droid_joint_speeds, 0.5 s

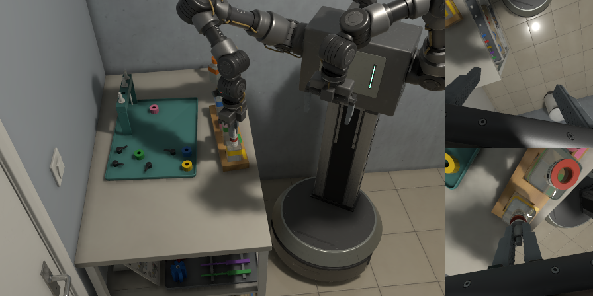R joints -47 139 38 133 -54 9 87, 401 -314 152, 0 1 -100, -99 10 0, 13. L joints 158 -5 -137 94 -27 64 -162, 457 23 411, 0 0 -100, 0 100 0, 110. Torso joints 754. Base. Camera 1473 262 1289, -61 -36 -71, -47 88 -4

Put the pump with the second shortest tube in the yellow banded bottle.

[-0.09, -0.01, 0.01, -0.01, 0.00, -0.08, -0.01, 0.91, 0.00, 0.00, 0.00, 0.00, 0.00, 0.00, 0.00, 0.00, 0.000, 0.000, 0.000, 0.000]
